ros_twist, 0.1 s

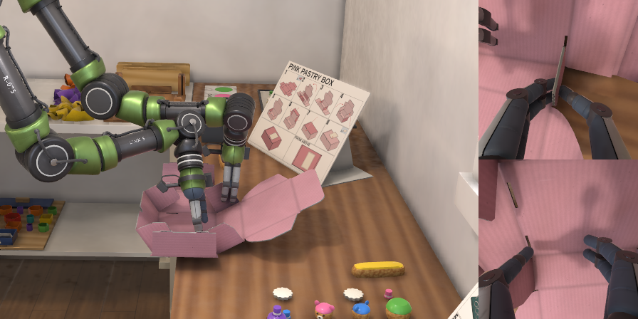R 527 -35 904, 15 2 -99, -3 100 2, 75, tips 0 -46 146, 12 46 147, -12 45 146. L 597 131 911, -8 -24 -97, -3 97 -24, 0, tips 0 7 145, 12 -7 146, -12 -7 147. Base. Camera 555 -1640 1690, 4 93 -36, 100 -3 3

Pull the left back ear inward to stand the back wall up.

right_twist: {linear: {x: -0.053, y: 0.034, z: 0.112}, angular: {x: 0.31, y: -0.57, z: -0.09}}
right_gripper: {position: 0.051}
right_thumb: {thumb_x: 0.000, thumb_y: 0.000, thumb_z: 0.000}
right_index: {index_x: 0.000, index_y: 0.000, index_z: 0.000}
right_middle: {middle_x: 0.000, middle_y: 0.000, middle_z: 0.000}
left_twist: {linear: {x: -0.009, y: 0.004, z: 0.008}, angular: {x: 0.02, y: -0.11, z: -0.01}}
left_gripper: {position: 0.001}
left_thumb: {thumb_x: 0.000, thumb_y: 0.000, thumb_z: 0.000}
left_index: {index_x: 0.000, index_y: 0.000, index_z: 0.000}
left_middle: {middle_x: 0.000, middle_y: 0.000, middle_z: 0.000}
cmd_vel: {linear: {x: 0.000, y: 0.000}, angular: {z: 0.00}}
